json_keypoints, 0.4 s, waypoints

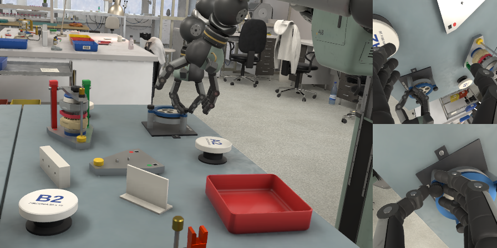R 558 5 946, 1 1 -100, 97 -25 1, 18, tips 0 -17 144, 23 9 146, 0 19 148, -23 12 145. L 598 230 1034, 35 -22 -91, 93 1 36, 109, tips 0 64 145, 23 -63 146, 0 -63 146, -23 -63 146. Base. Camera 737 1217 1241, -14 -95 -27, -99 13 8
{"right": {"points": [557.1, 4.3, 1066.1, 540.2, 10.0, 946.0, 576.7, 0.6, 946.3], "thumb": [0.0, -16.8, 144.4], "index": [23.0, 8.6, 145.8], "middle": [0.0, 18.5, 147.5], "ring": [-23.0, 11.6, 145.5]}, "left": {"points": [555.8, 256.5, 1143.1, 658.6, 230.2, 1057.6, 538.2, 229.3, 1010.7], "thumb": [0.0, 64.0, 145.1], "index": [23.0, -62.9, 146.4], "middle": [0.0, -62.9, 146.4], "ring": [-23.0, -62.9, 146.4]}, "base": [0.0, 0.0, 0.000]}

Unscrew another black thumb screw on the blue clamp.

{"right": {"points": [557.0, 4.4, 1065.9, 540.0, 15.0, 945.8, 576.8, -4.8, 946.1], "thumb": [0.0, -19.5, 144.5], "index": [23.0, 10.6, 145.8], "middle": [0.0, 20.2, 147.8], "ring": [-23.0, 14.3, 145.5]}, "left": {"points": [555.8, 256.6, 1143.1, 658.5, 230.4, 1057.6, 538.3, 229.5, 1010.8], "thumb": [0.0, 64.5, 144.7], "index": [23.0, -62.5, 146.2], "middle": [0.0, -62.5, 146.2], "ring": [-23.0, -62.5, 146.2]}, "base": [0.2, 0.1, 0.000]}
